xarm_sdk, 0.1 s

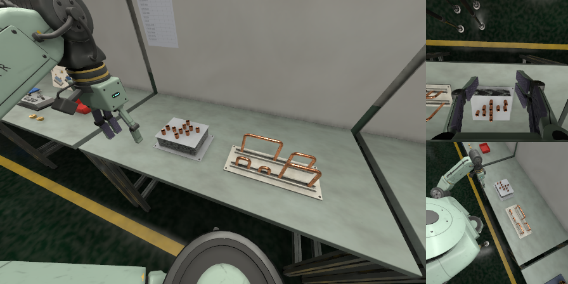R 490 300 236, 1 0 -100, 17 98 1, 73. Base. Camera 237 13 492, 71 11 -70, 16 -99 0
arm.set_servo_cartesian([490.3, 299.7, 236.5, 179.6, 0.6, 169.9])
arm.set_gripper_position(520)
base.move(0.0, 0.0, 0.0)

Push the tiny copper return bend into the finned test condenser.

arm.set_servo_cartesian([499.3, 256.6, 227.5, 179.8, 0.2, 160.9])
arm.set_gripper_position(237)
base.move(-0.2, -0.1, 0.0)
